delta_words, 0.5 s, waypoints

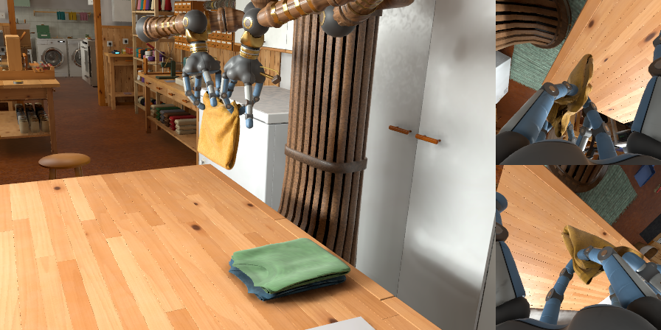R -134 294 1699, 15 97 -18, 28 -22 -93, 195, tips 0 -142 158, 12 -1 176, 0 120 173, -12 1 175. L -27 283 1575, -19 96 21, 25 25 -93, 195, tips 0 151 152, 13 -1 178, 0 -121 173, -10 1 176. Base. Camera 1440, 1 28 96, 100 -3 0

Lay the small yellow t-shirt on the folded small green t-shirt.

R right 0t500500500i487501492r512499492 L right 0 ccw 1t500500500i486502492m500500500r513499492 B500511501
